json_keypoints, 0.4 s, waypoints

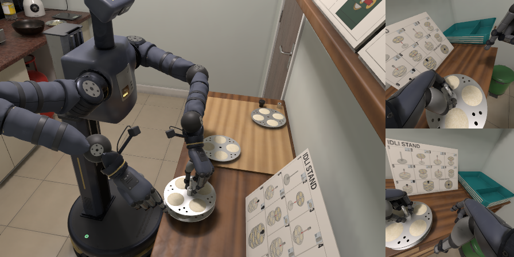R 377 -432 957, 25 34 -91, 82 -58 1, 64, tips 19 -9 124, 15 98 126, 6 44 74, -10 40 66, -21 38 55. L 463 -309 893, -21 -28 -94, -80 60 0, 7, tips 15 -31 124, 15 -61 125, 7 -45 63, -10 -43 56, -22 -42 51. Base. Camera 573 -967 1617, -14 80 -58, 98 21 5
{"right": {"points": [346.3, -472.6, 1065.3, 342.1, -407.3, 956.2, 411.0, -456.2, 957.0], "thumb": [19.1, -8.7, 124.1], "index": [14.9, 97.8, 125.9], "middle": [6.2, 43.7, 74.1], "ring": [-10.0, 40.1, 66.0], "little": [-21.0, 37.9, 54.8]}, "left": {"points": [488.1, -276.2, 1005.3, 452.6, -301.3, 892.7, 474.2, -317.4, 892.7], "thumb": [15.4, -31.0, 123.8], "index": [15.4, -60.8, 125.3], "middle": [6.8, -45.0, 62.7], "ring": [-9.9, -43.0, 55.7], "little": [-21.7, -41.5, 51.4]}, "base": [0.0, 0.0, 0.000]}

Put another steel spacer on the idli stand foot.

{"right": {"points": [347.1, -472.9, 1065.3, 342.1, -407.5, 956.3, 411.3, -456.1, 956.8], "thumb": [19.0, -7.8, 124.3], "index": [15.1, 98.2, 125.8], "middle": [5.7, 43.6, 74.0], "ring": [-10.2, 39.7, 66.0], "little": [-20.7, 38.0, 54.6]}, "left": {"points": [488.3, -276.3, 1004.1, 449.5, -298.9, 891.5, 477.4, -319.8, 891.4], "thumb": [15.3, -23.5, 124.0], "index": [15.4, -68.1, 124.8], "middle": [6.7, -44.5, 62.9], "ring": [-10.2, -42.4, 55.8], "little": [-21.0, -40.6, 52.0]}, "base": [-0.3, 0.0, 0.000]}
